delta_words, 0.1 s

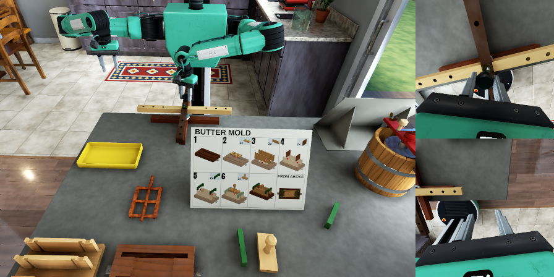R -440 504 1064, 0 100 0, -99 0 -15, 46. L -95 633 1039, 0 100 0, -90 0 43, 34. Base. Camera 787, 1 65 76, 100 -2 0

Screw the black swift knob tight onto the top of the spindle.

R right 1 tipaway 0 L left 7 down 8 away 3 tipaway 0 close 10 B500500500
